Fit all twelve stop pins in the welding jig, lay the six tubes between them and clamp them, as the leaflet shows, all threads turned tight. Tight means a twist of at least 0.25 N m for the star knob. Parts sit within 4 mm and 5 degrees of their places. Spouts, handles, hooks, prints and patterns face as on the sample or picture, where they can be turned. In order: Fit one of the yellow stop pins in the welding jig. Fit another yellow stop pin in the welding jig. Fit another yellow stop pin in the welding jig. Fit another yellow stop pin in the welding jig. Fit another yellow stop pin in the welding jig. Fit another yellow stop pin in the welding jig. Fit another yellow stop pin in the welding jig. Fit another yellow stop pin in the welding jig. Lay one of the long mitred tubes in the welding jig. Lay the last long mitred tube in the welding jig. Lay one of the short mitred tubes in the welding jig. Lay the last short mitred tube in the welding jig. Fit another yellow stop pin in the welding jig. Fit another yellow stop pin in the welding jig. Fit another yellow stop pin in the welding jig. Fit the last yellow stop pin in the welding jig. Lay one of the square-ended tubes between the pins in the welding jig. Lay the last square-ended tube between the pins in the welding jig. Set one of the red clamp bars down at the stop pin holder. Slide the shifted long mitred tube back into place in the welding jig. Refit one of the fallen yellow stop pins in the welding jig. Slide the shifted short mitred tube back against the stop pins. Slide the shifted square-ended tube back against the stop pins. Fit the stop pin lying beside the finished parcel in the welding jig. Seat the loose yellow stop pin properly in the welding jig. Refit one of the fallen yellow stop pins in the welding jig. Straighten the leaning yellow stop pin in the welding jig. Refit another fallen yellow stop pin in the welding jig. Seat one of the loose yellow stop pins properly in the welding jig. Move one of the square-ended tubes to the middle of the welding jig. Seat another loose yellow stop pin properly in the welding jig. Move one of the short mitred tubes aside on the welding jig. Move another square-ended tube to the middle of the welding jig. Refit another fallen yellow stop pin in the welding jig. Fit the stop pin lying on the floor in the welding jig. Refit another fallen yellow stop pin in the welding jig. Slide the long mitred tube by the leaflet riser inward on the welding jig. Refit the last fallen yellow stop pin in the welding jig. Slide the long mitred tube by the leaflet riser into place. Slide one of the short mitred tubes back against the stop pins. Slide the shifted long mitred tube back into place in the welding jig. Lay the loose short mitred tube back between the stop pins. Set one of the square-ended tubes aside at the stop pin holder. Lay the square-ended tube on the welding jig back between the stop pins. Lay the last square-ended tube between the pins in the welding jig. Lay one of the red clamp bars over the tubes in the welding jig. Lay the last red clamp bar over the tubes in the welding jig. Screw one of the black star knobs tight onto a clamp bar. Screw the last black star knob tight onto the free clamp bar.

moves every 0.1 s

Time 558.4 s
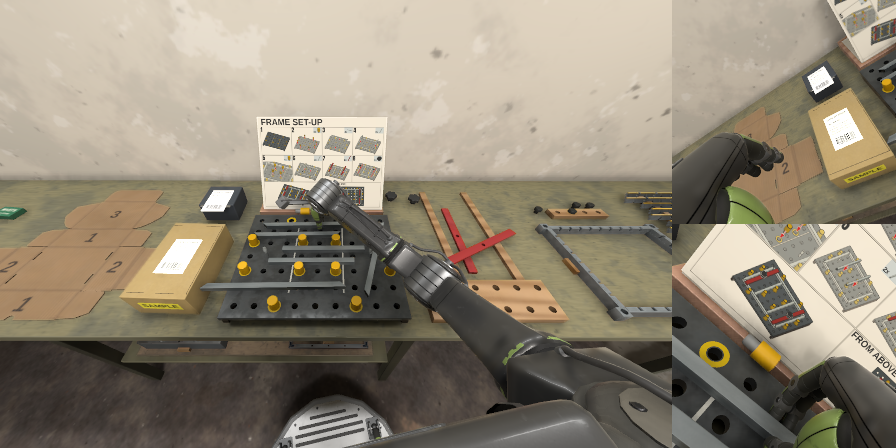C545 R488629379500600501489499599010t516534624i524560625m506558625r490543556l478542551e549600308 L383554281500600499517499401096t515512623i521394624m504394625r487393622l472396602e374543193 E490545

Rt499512496i499493498m500495498
Rt500504499i500498499m500498499
Rt500499500i500501500m500501500
Rt500497500i500503500m500503500
Rt500495500i500505500m500505500
